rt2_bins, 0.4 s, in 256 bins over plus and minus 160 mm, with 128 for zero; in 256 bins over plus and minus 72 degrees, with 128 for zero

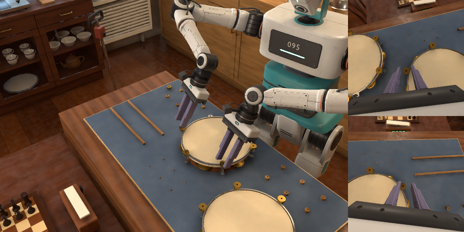R 508 -227 95, 40 -16 -90, -37 -93 0, 36. L 554 24 86, 42 -12 -90, -26 -97 0, 36. Base. Camera 1224 536 953, -52 -58 -62, -72 69 -5

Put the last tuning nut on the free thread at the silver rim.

0 86 69 131 133 139 126 168 128 127 140 131 137 137 168 128 128 128
